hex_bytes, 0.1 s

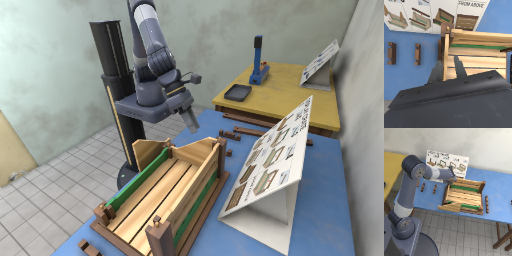R -1 337 506, 42 86 -30, -23 -22 -95, 30. Base. Camera 1293, -2 56 83, 100 3 0

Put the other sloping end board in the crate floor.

7E38097CA7C27CE65BB92800800800
